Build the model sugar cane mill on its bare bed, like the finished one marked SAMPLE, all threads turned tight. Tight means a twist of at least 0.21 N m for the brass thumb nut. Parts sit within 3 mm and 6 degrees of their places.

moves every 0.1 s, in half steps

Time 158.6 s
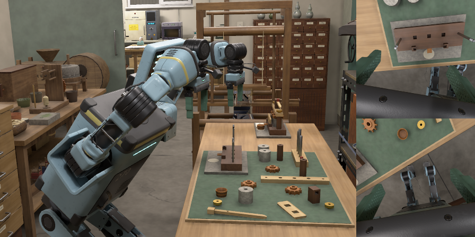C514 R509592627500600501454501411110e460573579 L554604723500600500455500411110e503567778

hold
R500496500 L500496500
R499486502e499488502 L499486502e500490503
R497474500e495474503 L499474502e502478504
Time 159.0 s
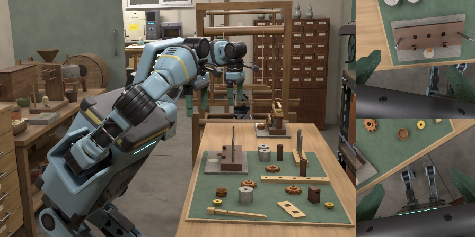C514 R508589628500600501454501411110e460572579 L554601723500600500454500411110e503566778

R497462500e493462505 L499462502e500466503
R499454502e493456508 L497454500e497460500
R499446502498500499500e492452512 L498446499498500499500e495456496
R500450500e494456510 L500450500e497458497
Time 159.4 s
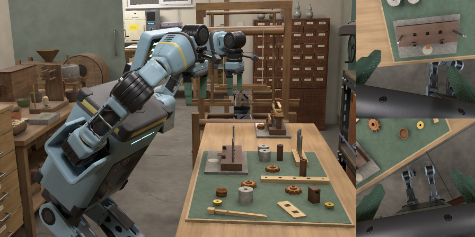C514 R508578628501600500454500411110e459562581 L553590723500600499455499411110e503558778

R500458500e493458505 L500458500e500460497
R501460498e495458506 L500460500e498460496
R501460498e495460506 L501462498e498460496
R500462500e495462506 L500462500e500462497
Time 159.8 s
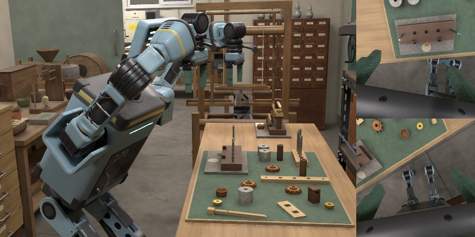C514 R508569628501600500454500411110e457553583 L553581723500600499454499411110e503549778

R500460500e495462506 L502460501e500462497
R500458500e495460506 L502458501e498460499
R500458500e495458506 L500456500e497458497
R500460500e496460505 L498460499e498460499
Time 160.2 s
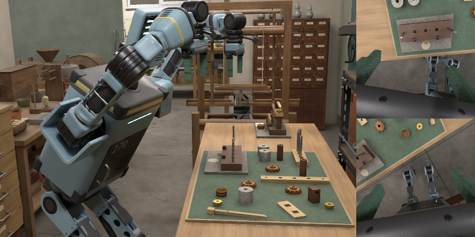C514 R508560628501600500454500411110e456544584 L553572723500600499454499411110e502540777

R500460500e496460505 L498462499e498460499
R500458500e496458505 L500460500e500458497
R502462501e495460503 L503460500e500458497
R503470500e496464499 L503470500e501460498
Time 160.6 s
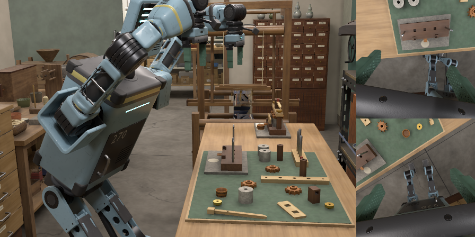C514 R508552628501600500454500411110e455535585 L553563723500600499454499411110e502531777

R503482497502500501500e497476497 L501484498502500501500e503472500
R503496497 L501496498
hold
hold
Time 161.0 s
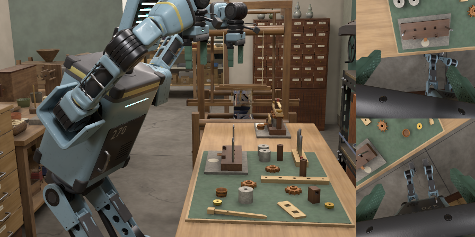C514 R509551627500600501454501411110e455532585 L554563722499600500454500411110e503527777

R499496502 L499496502
hold
hold
hold
L502498504
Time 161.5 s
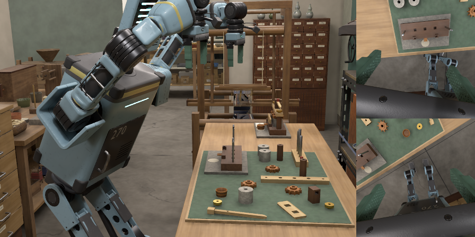C514 R509551627500600501454501411110e455532585 L554562723500600500454500411110e502527777

L501498508498500499500
L501498514497498497500
L500498518495498496500e486502517
L502496523494498498500e482500518
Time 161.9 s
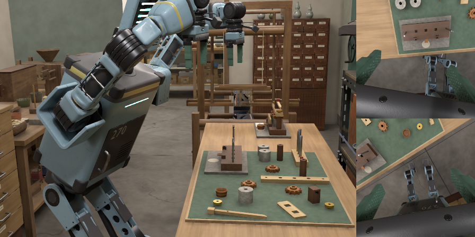C514 R509551627500600501454501411110e455532585 L554562726502600497455498411110e501528779

L502496525493498496500e483504523
L502498528494500495500e482510527
L502500531492500493500e479512527
L501500533491498495500e477514530
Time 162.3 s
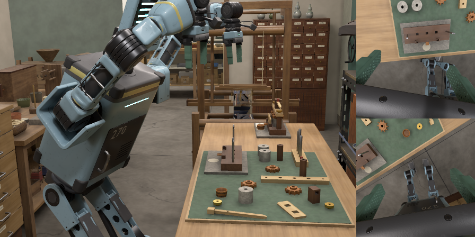C514 R509551627500600501454501411110e455532585 L555562732506599491456494410110e497530785

L500500537490498494500e477516533
L501504538490500494500e476520537
L500508537487500494500e476524537
L501510535487500494500e476528537
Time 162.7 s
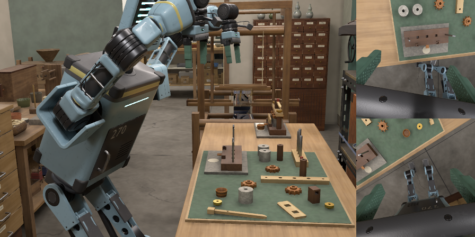C514 R509551627500600501454501411110e455532585 L555563741510598482456488411110e491535793

L501512535485502493500e477532536
L501514533485504493500e477536536
L499516528484506491500e480540536
L500520524484506491500e483542535
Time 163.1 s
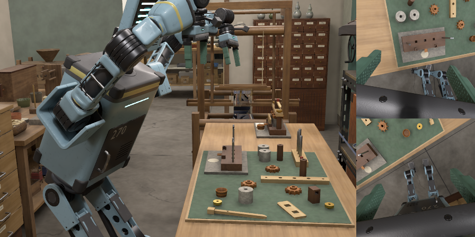C514 R509551627500600501454501411110e455532585 L555566747515594470452480415110e487543801

L503524518484508491500e487546534
L504526511484508491500e491548529
L503526503482510490500e493552526
L504524495482514490500e499554523
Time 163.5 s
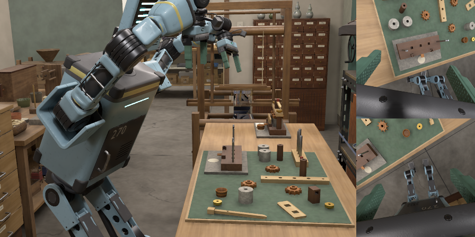C514 R509551627500600501454501411110e455532585 L556572749519588456444473422110e484554808

L505526488482516490500
L507524480482516490500
L506522471484518488500e514552512
L504520464485518487500e519554508
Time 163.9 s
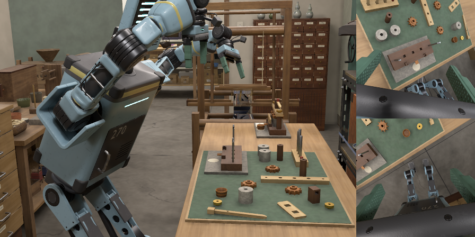C514 R509550627500600501454501411110e455532585 L557577744520579442432469434110e486566812

L504522459486518488500e524550502
L502526457490518494500e528546498
L500532457493516502500e535542493
L497540461498512509500e542540488
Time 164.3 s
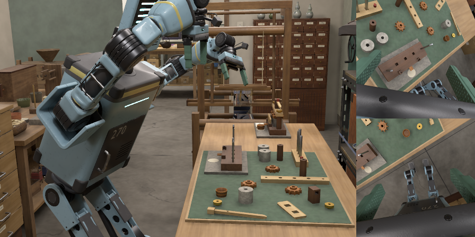C514 R509550627500600501454501411110e455532585 L557583735514574434424466445110e492576811

L494546461505512512500e546536484
L494546461511510515500e550526479
L493544462514510515500
L491538461515510513500
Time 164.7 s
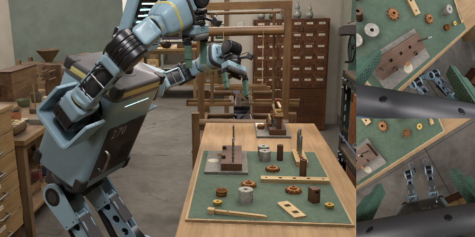C514 R509551627500600501454501411110e455532585 L556593726500580440423462449110e503582807

Re500500500 L490534462518510510500e546506471
L492528464520510507500e543498468
Re500500500 L490526465522510505500e544488467
L492524469523508504500e539486467
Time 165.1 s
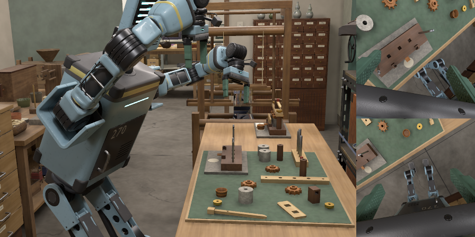C514 R509551627500600501454501411110e455532585 L554600719492588453421466449110e512582800

Re497498500 L494516476523506501500e533482471
L494514482524506500500e529480469
L496510486523504498500e525476471
L496506489523504498500e521474476
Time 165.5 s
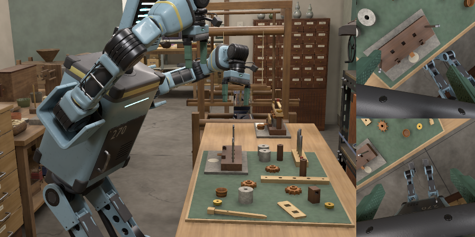C514 R509550627500600501454501411110e455531585 L553602715491595470419475447110e519578794

L498504493522502495500e518472476
L500502494521502494500
L501500498520500496500e514474478
L502498501520500496500
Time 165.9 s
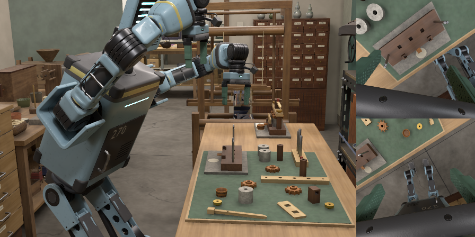C514 R509551627500600501454501411110e455531585 L553603714494599485418487444110e523572789

L502496501517500493500e507472482
L503498503515498495500
L502496504512498495500e503482490
L502496504510500495500
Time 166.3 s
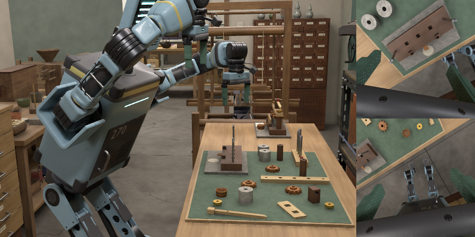C514 R509550627500600501454501411110e454531585 L553602715499600496418497443110e524567785

L502498504508500497500e500484494
L502500501507498498500
L502496501
hold
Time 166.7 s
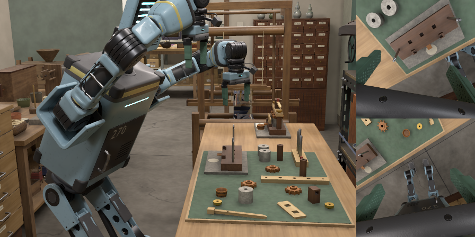C514 R509551627500600501454501411110e455531585 L553601715500600500418500442110e524565784

hold
hold
hold
R495510488500506500500 L521506491500500500492
R485524471500512500500 L545514481500500500476
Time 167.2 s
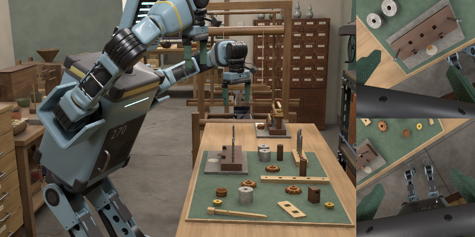C514 R508551627500600500453501412110e454532584 L555602715500600500419500442107e525565783

R476542448500518500500 L569520469
R469554431500524500500 L586524461500498500478e534490442
R465560425500528500500 L596526459e536488431
R462562425502530501500 L598526460500498500481
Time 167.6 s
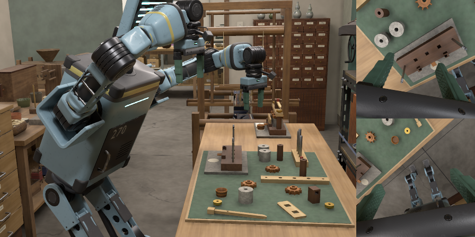C514 R502562613501600500438501421110e446537569 L573607707499600500419499441070e532563771

R462562425502530501500 L598528460
R462562425500530500500 L598528460500498497483
R462562425500530500500 L592526460500498497500
R462560425500528500500e437538451 L583522465498498499496e523510406
